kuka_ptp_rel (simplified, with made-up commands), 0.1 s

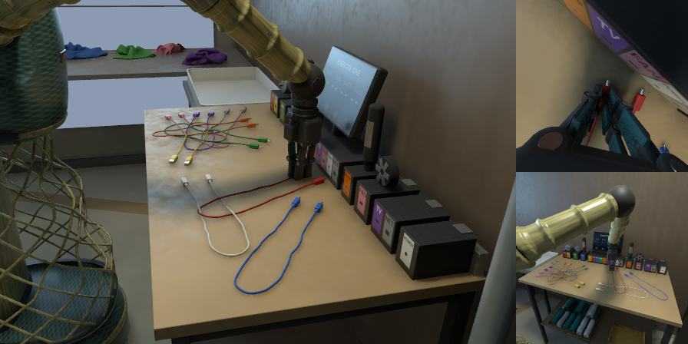R joints 118 35 29 87 -58 -52 -1, 826 -352 19, -1 0 -100, 48 -88 0, 12. Torso joints 660. Base. Camera 564 -1401 523, 13 89 -43, 99 -13 2

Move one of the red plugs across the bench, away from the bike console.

PTP_REL {A1 0.42, A2 0.15, A3 -0.10, A4 0.24, A5 0.05, A6 -0.18, A7 -0.04}
GRIP(0.3)
